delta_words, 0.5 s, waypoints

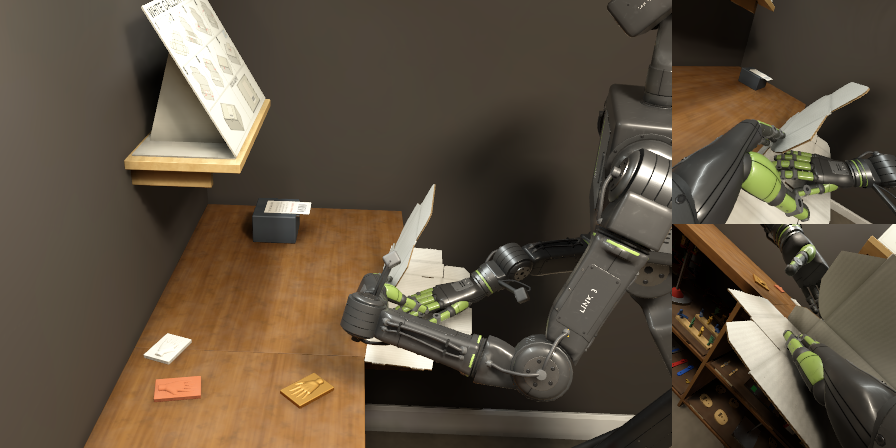R 236 834 1264, -31 95 -7, -92 -32 -22, 28, tips 56 104 74, 27 141 99, 4 152 103, -18 143 100, -40 123 85. L 149 698 1196, 73 45 52, 57 4 -82, 96, tips 15 12 123, 23 -102 126, 4 -107 125, -13 -107 122, -28 -104 102. Base. Camera 1593, 1 42 91, 100 -3 0

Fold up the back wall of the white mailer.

R right 3 down 6 away 1 tipright 2 close 15t500500500i500498503m500491508r500498502l500500500 L left 7 down 54 near 7 tipnear 8 cw 23 tipleft 26t500500500i498499499m500500500 B500500500
